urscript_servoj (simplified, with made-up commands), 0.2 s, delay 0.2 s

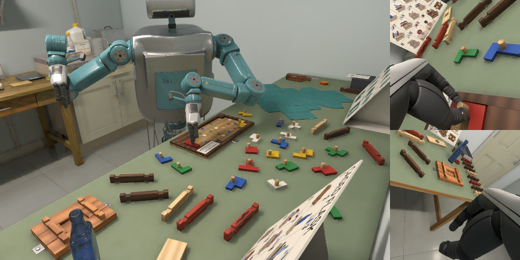R joints 7 57 49 133 73 -106 17, 380 -441 975, 0 0 -100, 100 0 0, 12, tips 15 28 125, 15 65 126, 7 43 74. L joints 69 16 -73 114 23 -101 75, 493 7 822, 3 0 -100, -100 6 -3, 2, tips 15 -33 124, 16 -56 126, 7 -44 69. Torso joints 202. Base. Camera 1410 -153 1310, -89 17 -43, 20 98 -3
right: servoj([0.1267, 1.0033, 0.8497, 2.3140, 1.2758, -1.8515, 0.2889])
right: rq_move(224)
right: set_thumb([0.015, 0.028, 0.125])
right: set_index([0.015, 0.065, 0.126])
right: set_middle([0.007, 0.043, 0.074])
left: servoj([1.2082, 0.2805, -1.2696, 1.9926, 0.3983, -1.7617, 1.3088])
left: rq_move(249)
left: set_thumb([0.015, -0.033, 0.124])
left: set_index([0.016, -0.056, 0.126])
left: set_middle([0.007, -0.044, 0.069])
set_torso([0.202])
set_base([0.000, 0.000, 0.0000])

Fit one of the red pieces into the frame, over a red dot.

right: rq_move(223)
right: set_thumb([0.015, 0.028, 0.124])
right: set_index([0.015, 0.066, 0.126])
right: set_middle([0.006, 0.043, 0.074])
left: servoj([1.2147, 0.2795, -1.2892, 1.9770, 0.3988, -1.7421, 1.3220])
left: rq_move(254)
left: set_thumb([0.016, -0.036, 0.123])
left: set_index([0.017, -0.053, 0.125])
left: set_middle([0.007, -0.044, 0.070])
set_base([0.000, 0.000, 0.0001])
